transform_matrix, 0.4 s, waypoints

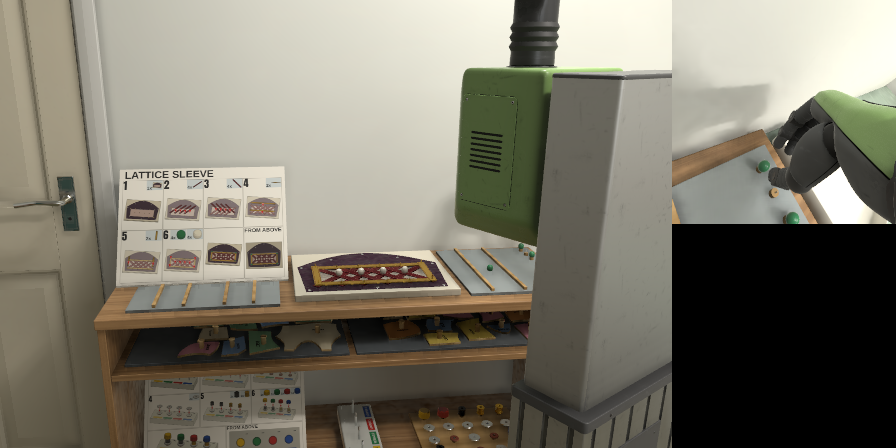R 504 -632 70, -1 -5 -100, 8 -100 4, 24, tips 15 27 124, 24 66 126, 7 66 125, -10 41 66. Base. Camera -500 738 548, 78 -56 -27, -58 -81 0
matrix: 0.997 0.080 -0.006 0.504 0.080 -0.996 -0.045 -0.632 -0.009 0.045 -0.999 0.070; gripper: 0.024; thumb: 0.015 0.027 0.124; index: 0.024 0.066 0.126; middle: 0.007 0.066 0.125; ring: -0.010 0.041 0.066
base: 0.000 0.000 0.000

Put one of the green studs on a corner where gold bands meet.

matrix: 0.986 0.167 0.001 0.508 0.167 -0.985 -0.049 -0.634 -0.007 0.048 -0.999 0.031; thumb: 0.015 0.028 0.124; index: 0.024 0.066 0.125; ring: -0.010 0.041 0.065
